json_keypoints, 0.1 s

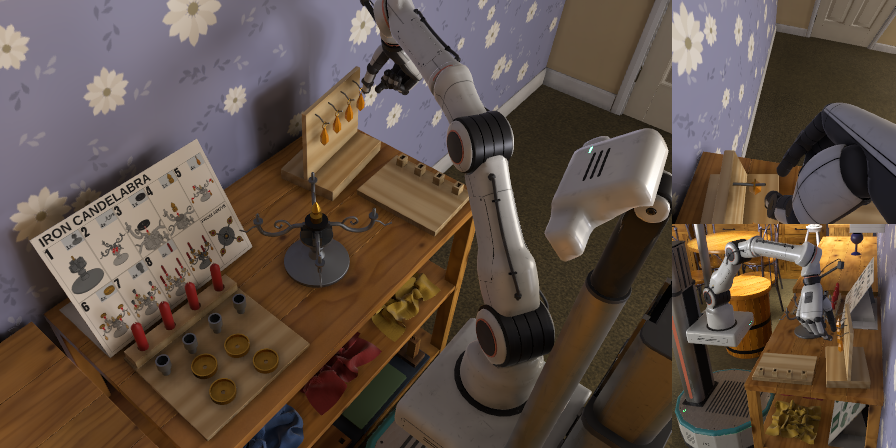R 711 -404 231, 40 23 -89, -22 -92 -34, 11, tips 22 43 175, 22 88 176, 9 62 103, -14 57 92, -31 55 83. Base. Camera -103 727 1154, 44 -53 -72, -76 -65 1
{"arm": {"points": [662.8, -432.1, 337.0, 714.4, -390.2, 236.0, 707.7, -418.5, 225.5], "thumb": [22.1, 42.8, 175.2], "index": [22.4, 88.0, 176.3], "middle": [9.2, 61.9, 103.4], "ring": [-14.1, 57.0, 92.2], "little": [-30.5, 55.5, 83.1]}, "base": [0.0, 0.0, 0.000]}

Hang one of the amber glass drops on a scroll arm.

{"arm": {"points": [671.3, -438.9, 324.4, 725.4, -394.2, 225.4, 717.9, -427.9, 212.9], "thumb": [21.6, 38.0, 176.3], "index": [20.9, 93.4, 177.5], "middle": [8.7, 62.1, 105.3], "ring": [-13.3, 57.0, 93.5], "little": [-29.4, 55.2, 84.4]}}
